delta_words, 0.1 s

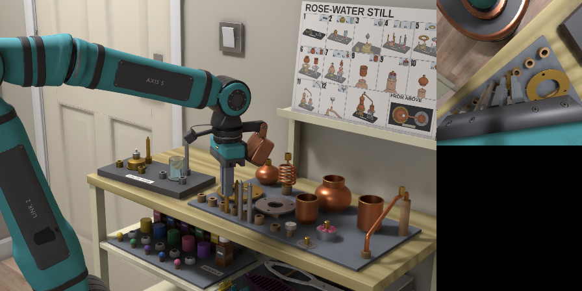R 21 532 1373, 0 100 0, -33 0 95, 10. Camera 598, 0 29 96, 100 0 0

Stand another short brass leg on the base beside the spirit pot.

R up 5 tipaway 0 close 10
